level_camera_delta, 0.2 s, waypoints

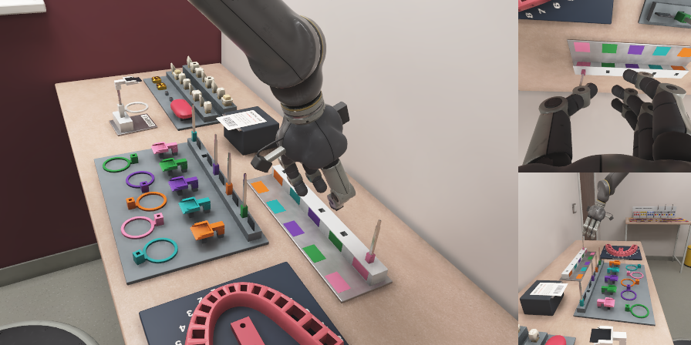R 136 431 595, 33 92 19, -45 -2 89, 25, tips 0 -25 176, 30 39 179, 0 23 178, -30 25 178. Base. Camera 1463, 2 56 83, 100 -4 0

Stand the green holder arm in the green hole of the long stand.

R460497527501500502499t500500500i500500500m500500499r500500500 B500500500
